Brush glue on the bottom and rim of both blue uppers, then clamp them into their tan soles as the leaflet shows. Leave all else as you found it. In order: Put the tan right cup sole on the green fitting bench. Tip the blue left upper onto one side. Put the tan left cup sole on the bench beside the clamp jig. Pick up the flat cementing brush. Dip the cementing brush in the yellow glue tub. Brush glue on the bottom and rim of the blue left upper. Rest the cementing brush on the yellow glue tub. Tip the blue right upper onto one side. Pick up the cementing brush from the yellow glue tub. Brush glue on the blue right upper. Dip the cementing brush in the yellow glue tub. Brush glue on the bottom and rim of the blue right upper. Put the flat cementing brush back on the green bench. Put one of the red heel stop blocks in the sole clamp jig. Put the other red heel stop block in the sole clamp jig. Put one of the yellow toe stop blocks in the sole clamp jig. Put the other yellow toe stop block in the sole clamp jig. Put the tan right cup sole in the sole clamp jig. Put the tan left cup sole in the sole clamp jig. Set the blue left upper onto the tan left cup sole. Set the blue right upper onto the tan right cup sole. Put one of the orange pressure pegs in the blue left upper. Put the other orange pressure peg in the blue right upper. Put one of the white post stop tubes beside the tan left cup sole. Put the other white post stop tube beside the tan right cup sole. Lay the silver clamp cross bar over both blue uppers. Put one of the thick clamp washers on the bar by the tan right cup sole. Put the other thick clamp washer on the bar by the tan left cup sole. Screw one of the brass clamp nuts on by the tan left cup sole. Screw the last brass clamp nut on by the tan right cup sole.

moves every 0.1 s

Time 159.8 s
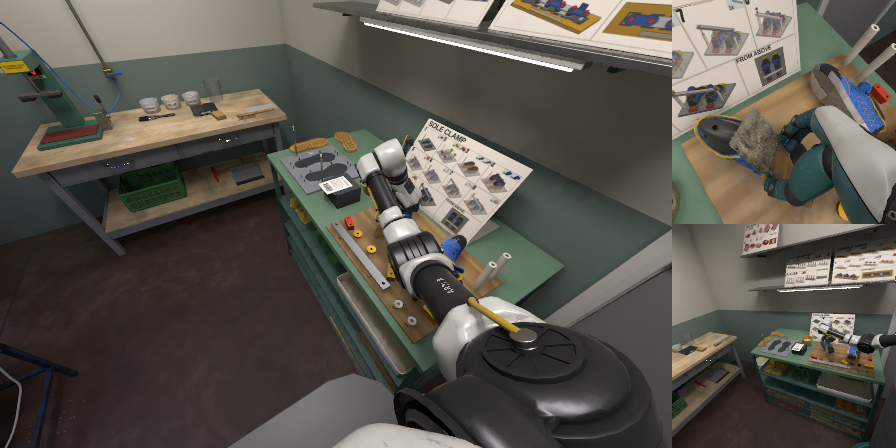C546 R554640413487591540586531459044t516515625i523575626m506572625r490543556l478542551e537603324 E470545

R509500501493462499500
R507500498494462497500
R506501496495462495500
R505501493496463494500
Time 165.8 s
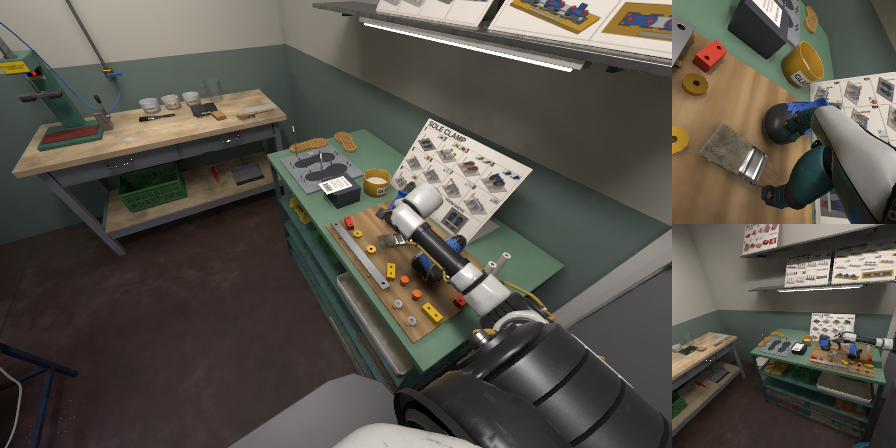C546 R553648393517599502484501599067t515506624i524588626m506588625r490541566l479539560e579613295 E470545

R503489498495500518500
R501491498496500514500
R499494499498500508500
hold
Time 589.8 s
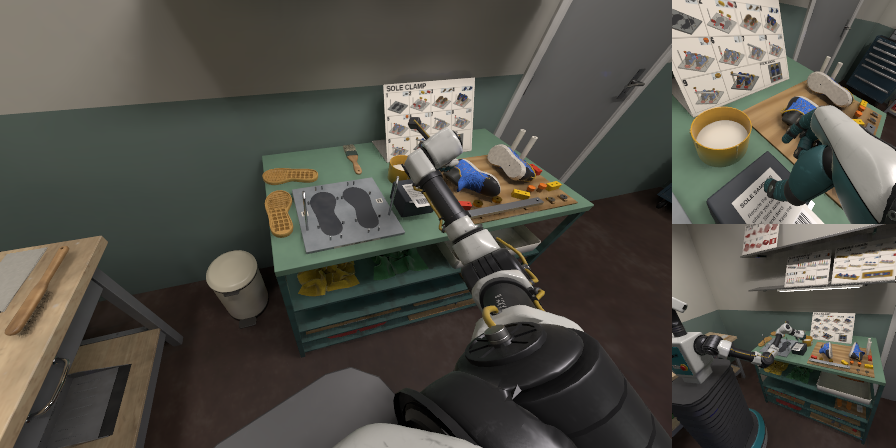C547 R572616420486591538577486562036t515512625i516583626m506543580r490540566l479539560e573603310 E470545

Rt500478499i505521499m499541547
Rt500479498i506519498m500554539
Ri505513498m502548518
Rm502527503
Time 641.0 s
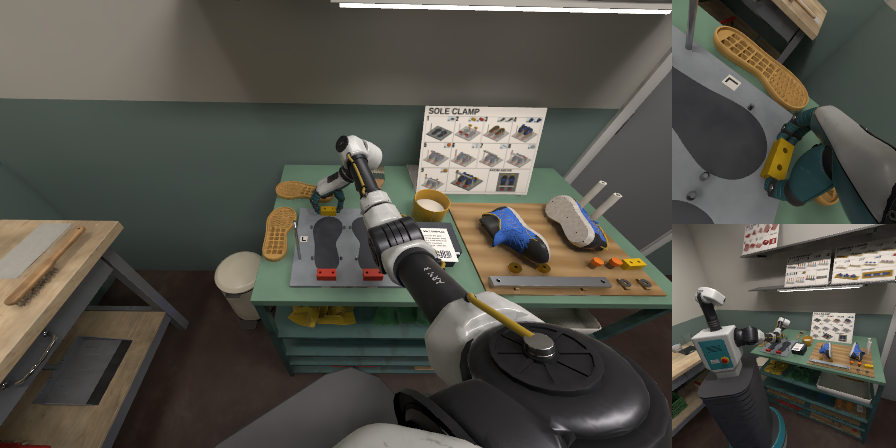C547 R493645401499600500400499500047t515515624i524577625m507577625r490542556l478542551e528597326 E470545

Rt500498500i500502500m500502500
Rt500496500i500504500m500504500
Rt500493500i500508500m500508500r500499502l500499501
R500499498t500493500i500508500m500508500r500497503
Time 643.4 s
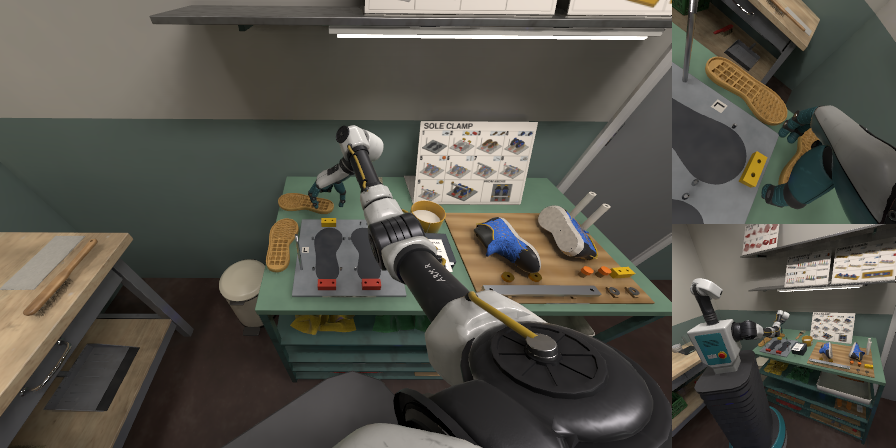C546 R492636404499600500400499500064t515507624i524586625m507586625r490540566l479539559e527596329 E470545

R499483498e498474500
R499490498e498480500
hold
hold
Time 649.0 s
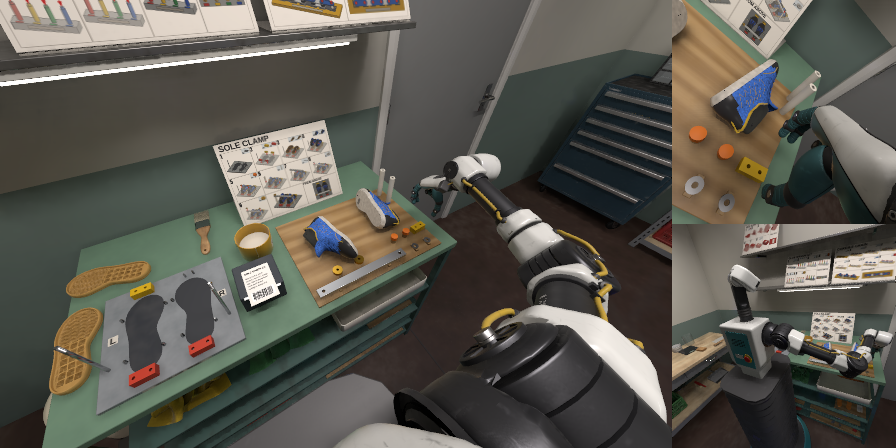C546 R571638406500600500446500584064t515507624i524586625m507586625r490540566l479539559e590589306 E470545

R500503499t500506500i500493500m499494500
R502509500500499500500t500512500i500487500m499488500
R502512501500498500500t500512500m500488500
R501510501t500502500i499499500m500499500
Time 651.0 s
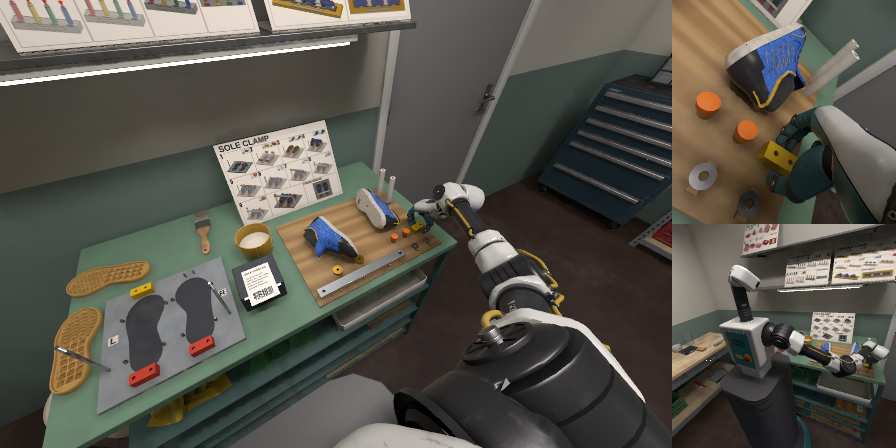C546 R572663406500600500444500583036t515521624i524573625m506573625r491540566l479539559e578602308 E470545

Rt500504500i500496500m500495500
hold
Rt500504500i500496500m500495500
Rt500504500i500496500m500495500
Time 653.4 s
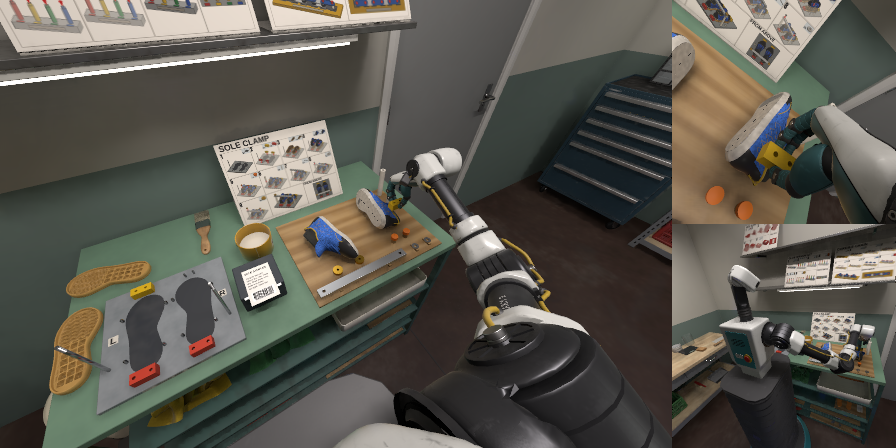C546 R547636409499600499448501586019t515529624i524563625m506563626r490541557l478542552e574602312 E470545

R476494497502500499500m499488495r500501499l500500499
hold
R497498498
hold
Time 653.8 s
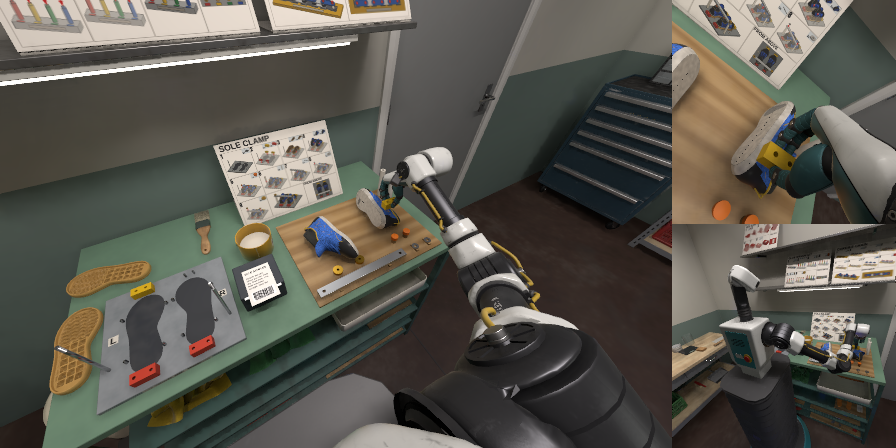C546 R542636409500600500448500586019t515529624i524563625m506562626r490542556l478542551e571605312 E470545

hold
hold
B500505501
B501513503
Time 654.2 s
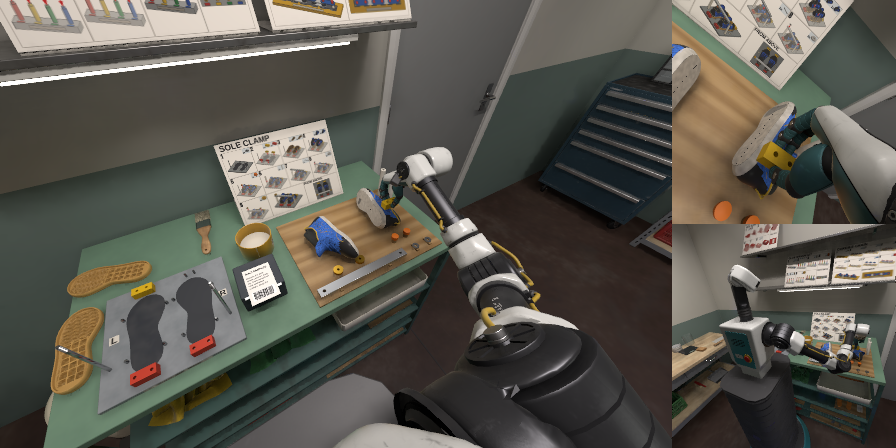C546 R542636408500600500448500586019t515529624i524563625m506562626r490542556l478542551e570604311 E470545

B502522505
B503531508
B504540510
B505547511
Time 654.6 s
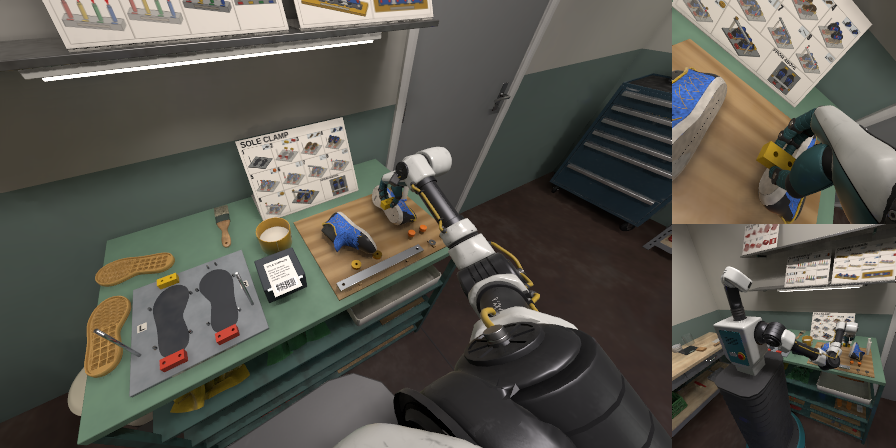C546 R541635408500600500448500586019t515529624i524563625m506562626r490542556l478542551e572605312 E470545

R499498499 B505553512
B505558514
B505563516
B505566516
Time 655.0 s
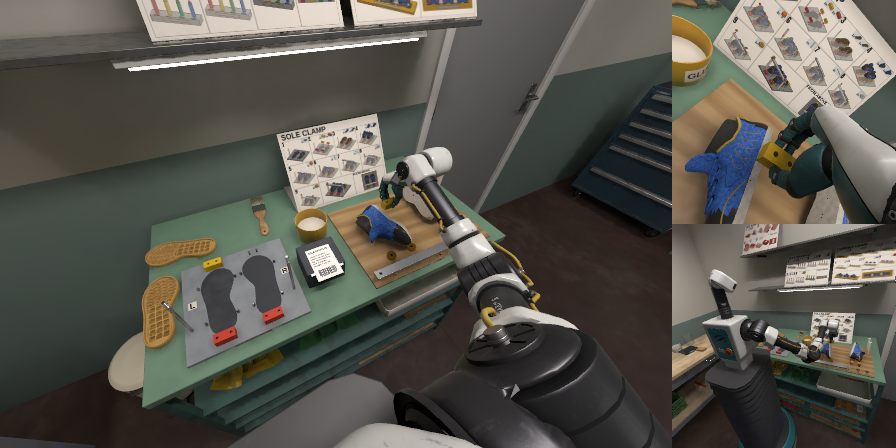C546 R542636408500600500448500586019t515529624i524563625m506562626r490542556l478542551e574605312 E470545

B506568516
B506569517
B505568517
B505566516
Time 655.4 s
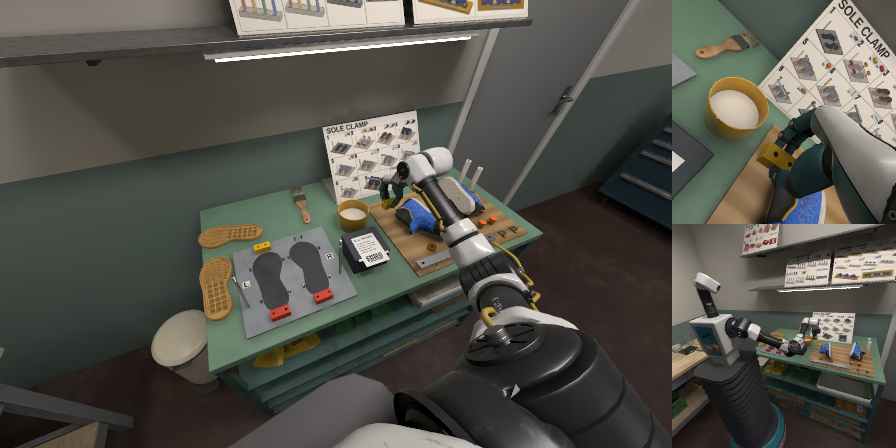C546 R543636409500600500448500586019t515529624i524563625m506562626r490542556l478542551e575605313 E470545

B506564515
B505560514
B505555514
B504547512
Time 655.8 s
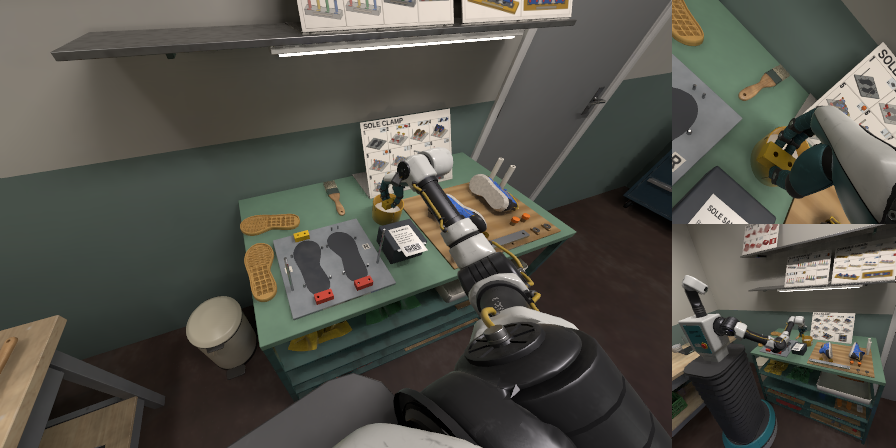C546 R543635409500600500448500586019t515529624i524563625m506562626r490542556l478542551e575604313 E470545

B504540510
B503533508
B502524505
B501515503
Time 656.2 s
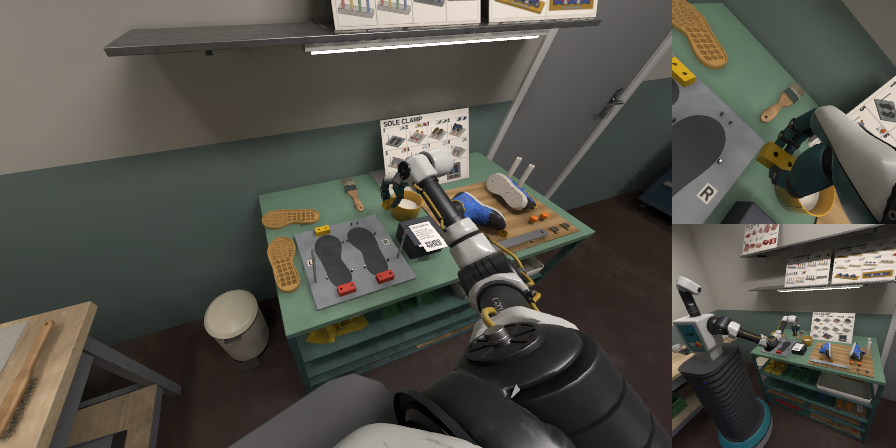C546 R544636409500600500448500586019t515529624i524563625m506562626r490542556l478542551e573604313 E470545

B500506502
hold
hold
hold
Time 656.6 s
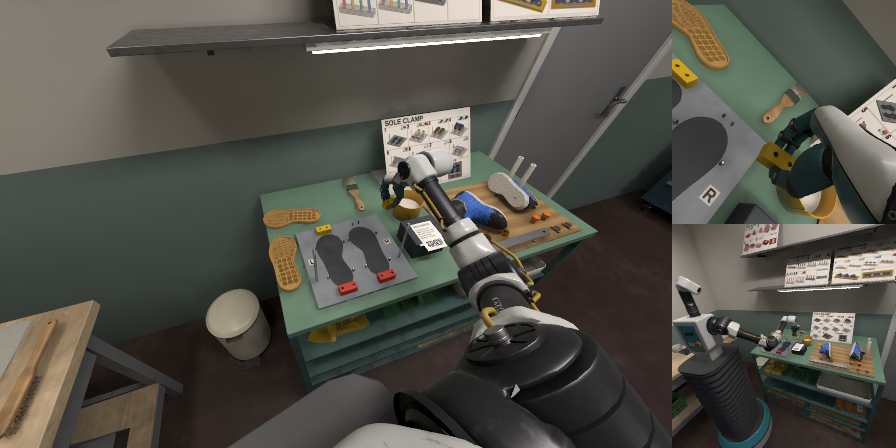C546 R543636409500600500448500586019t515529624i524563625m506562626r490542556l478542551e570604312 E470545

hold
hold
hold
hold
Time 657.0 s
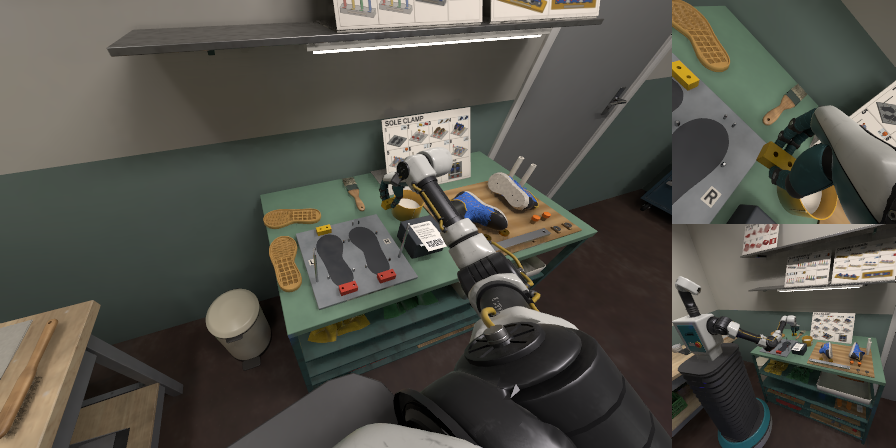C546 R542636409500600500448500586019t515529624i524563625m506562626r490542556l478542551e571605312 E470545

hold
R490504500500502500500
R478510502500505500500
R464518503500508500500
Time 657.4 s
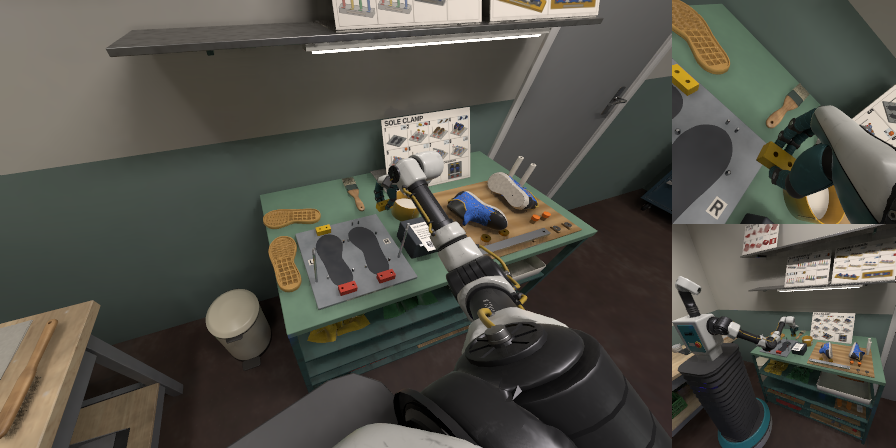C546 R537639410500600500452500588019t515529624i524563625m506562626r490542556l478542551e565607312 E470545

R457522505500510500500
R454526505500511500500
R456525505501510499500
R468522502501507499500
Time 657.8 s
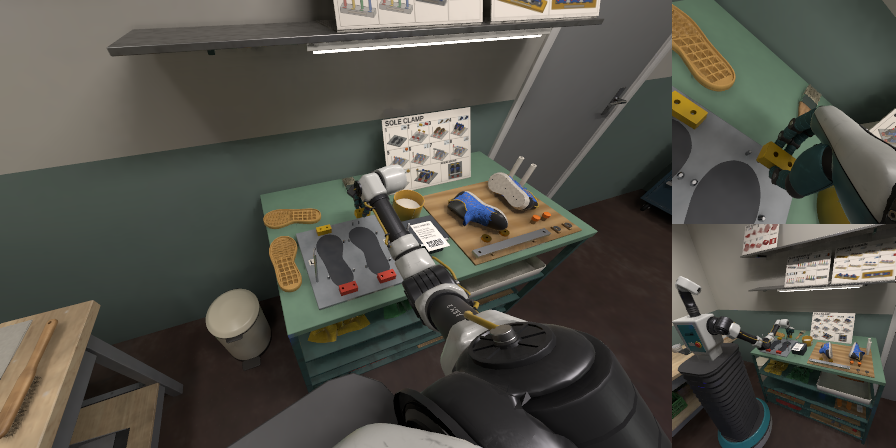C546 R519650412500600500465500594019t515529624i524563625m506562626r490542556l478542551e546615312 E470545

R482518500501504499500
R494510499
R498503499500501500500
hold
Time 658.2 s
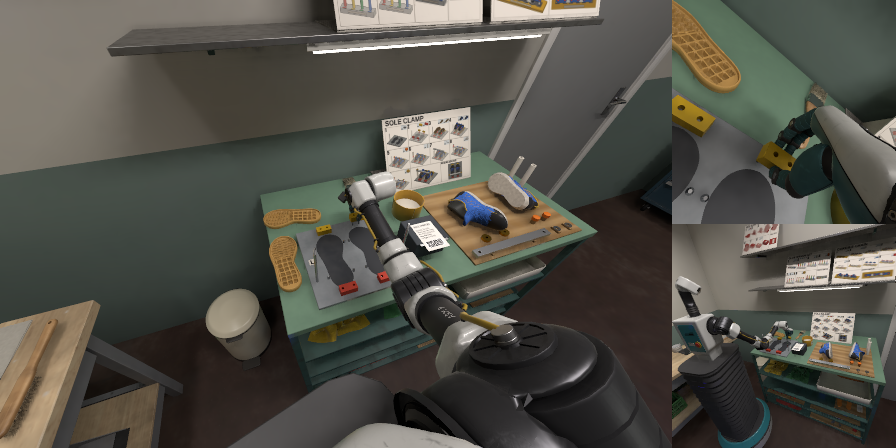C546 R516654412500600500468500595019t515529624i524563625m506562626r490542556l478542551e540617312 E470545

hold
hold
R499499498501499500500
R499501498501498500500
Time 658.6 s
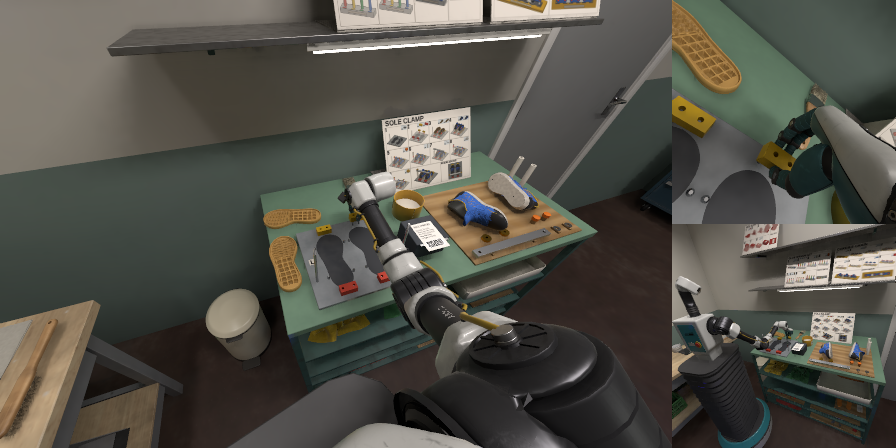C546 R516655412500600500467500594019t515529624i524563625m506562626r490542556l478542551e540617312 E470545

R499503498501497500500
R499504499500497501500
R499504499500497501500
R499503499
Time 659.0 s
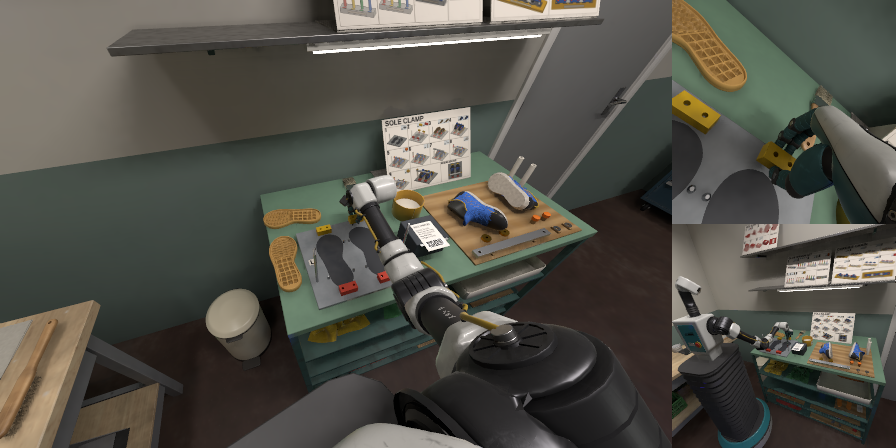C546 R516657412499600501463499593019t515529624i524563625m506562626r490542556l478542551e540617312 E470545

R499503498501499500500
R499503498t500520494i498489497r500501499
R500503498
R499504498
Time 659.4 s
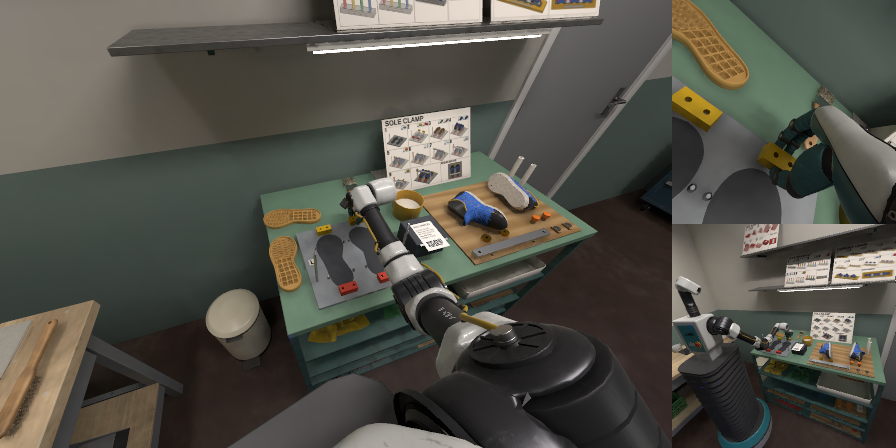C546 R516659412499600501463498593019t515529624i523563625m506562626r490543556l478542551e540617311 E470545

R499505498
R499504498
R500503498
R500503498
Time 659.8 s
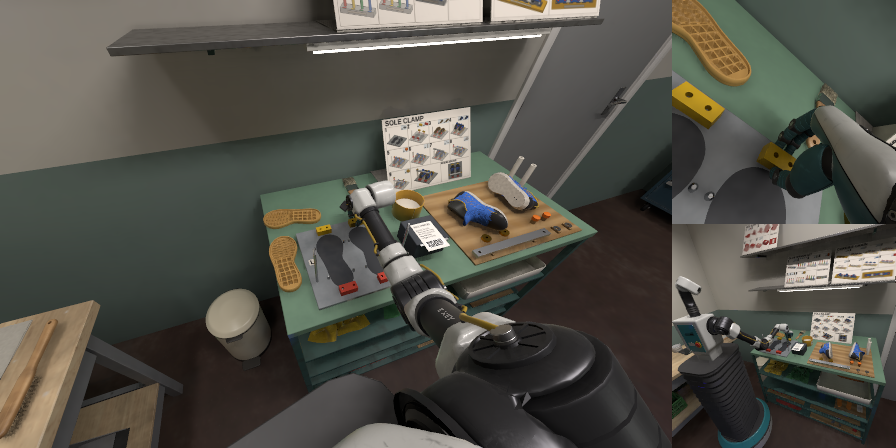C546 R516661412499600501463498593019t514529624i523563625m506562626r490543556l478542551e540618311 E470545

R499502498
R499501498
Rt502521493
hold
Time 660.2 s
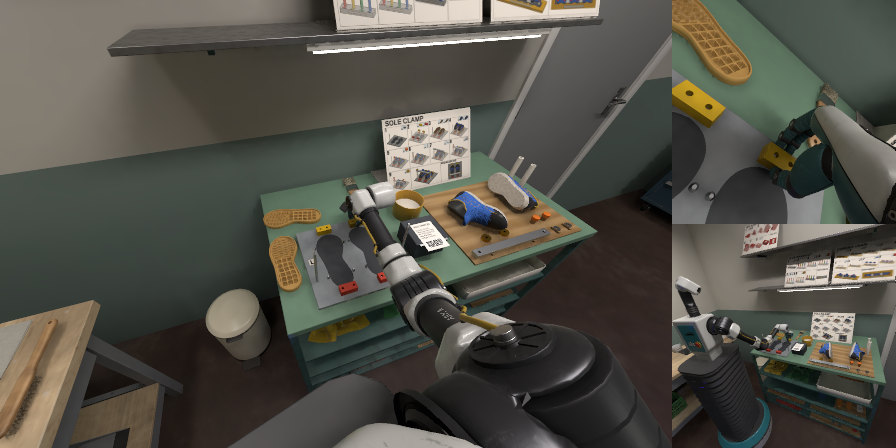C546 R515662412499600502463498593019t514529624i523563625m505562626r490543556l478542551e539618311 E470545

hold
R500498499
hold
hold
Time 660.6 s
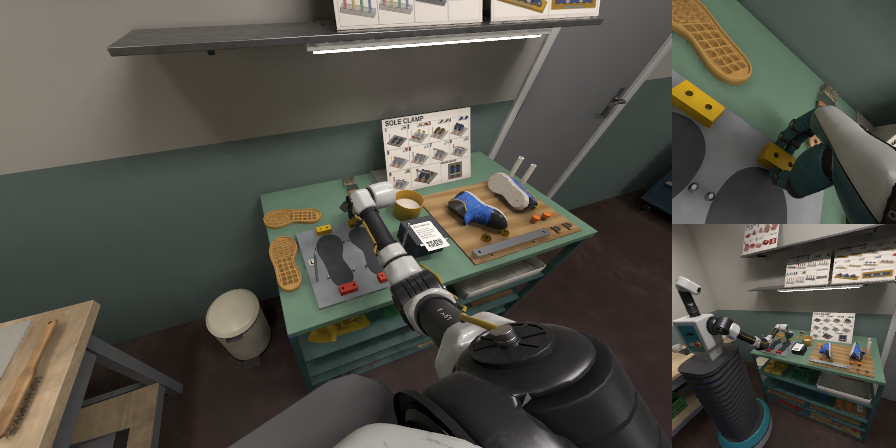C546 R516662412499600501463499593019t514529624i523563625m505562626r490543556l478542551e539618311 E470545

hold
hold
hold
hold
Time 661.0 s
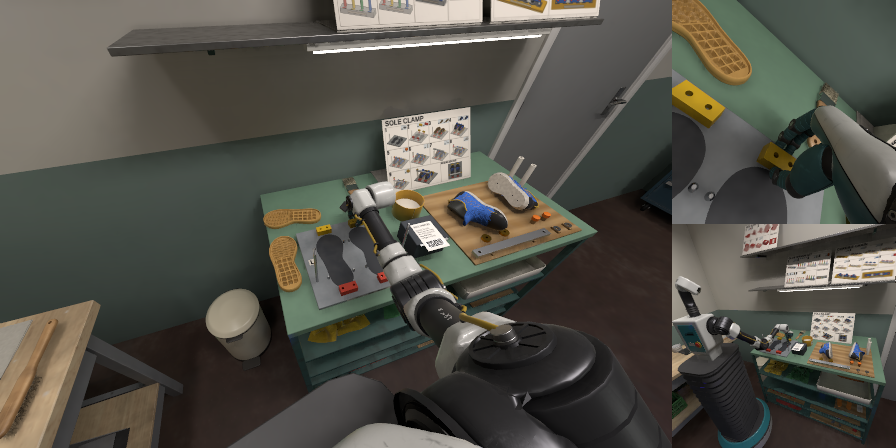C546 R516662412499600501463499593019t514529624i523563625m505562626r490543556l478542551e539618311 E470545

hold
Rt502515496i499493498m500492497
Rt501504499i500498499m500497499
R499499498t500499500i500501500m500501500
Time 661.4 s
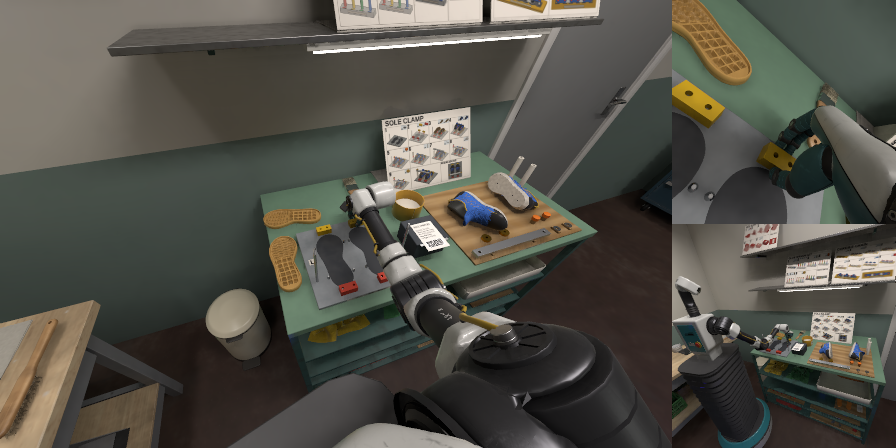C546 R516662412499600501463498593020t515528624i523563625m506563626r490543556l478542551e539618311 E470545

Rt500497500i500503500m500503500
Rt500495500i500505500m500507500r500500501
Rt500492500i500509500m500510500r500499502l500499501
Rt500495500i500506500m500507500r500498506l501498505
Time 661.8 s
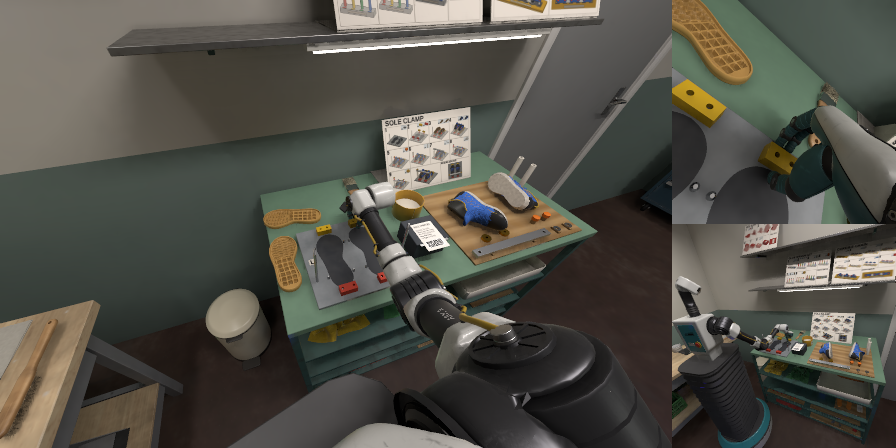C546 R515662412499600501463499593034t514522624i523571625m506571626r490542557l478541551e539618311 E470545

Rt500498500i501503500r500499504l500499504
R500494499m501500499r500499506l501499506
R502481498t501501500r500499505
R509468498500501500500r500499505l501499504
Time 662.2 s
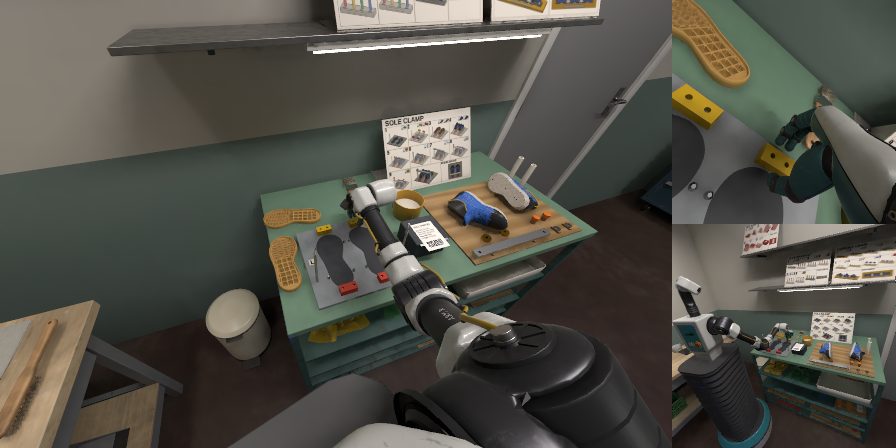C546 R516658412499600501463498593036t515521624i524572625m507572625r490540564l479539558e540618311 E470545

R529465495500505500500r500500502l500500502
R549468493499509500500r500500501l500500501
R560471492499511500500
R562470492499511500500
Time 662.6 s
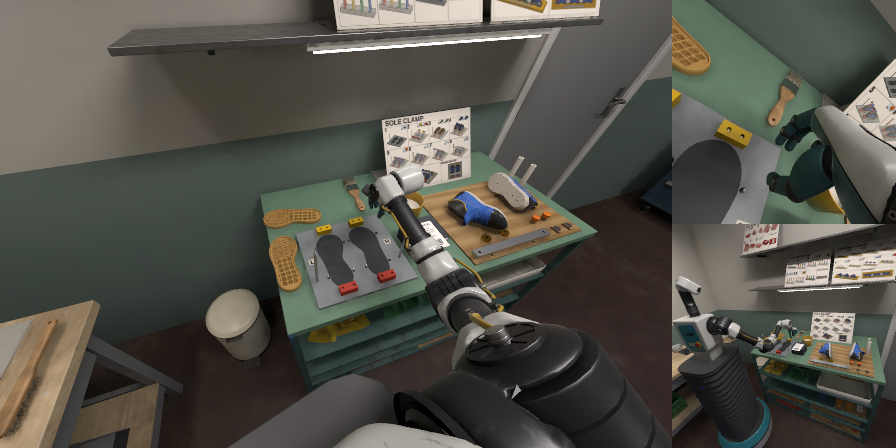C546 R536645410499600501475499597036t515522624i524572625m507572625r490540566l479539559e557615310 E470545

R561471491499511500500
R557472492500510500500
R546477493500509500500
R532483495499506500500
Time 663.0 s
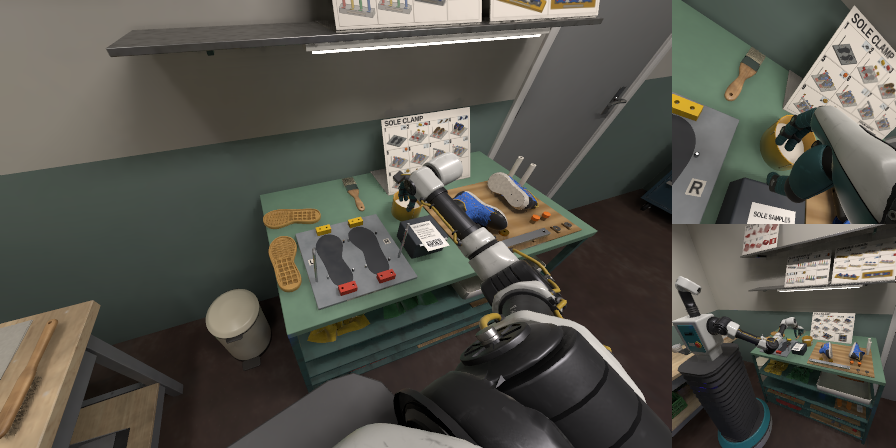C546 R558636407499600501489499599036t515522624i524572625m507572625r490540566l479539559e579603306 E470545

R516490497499503499500
hold
hold
hold
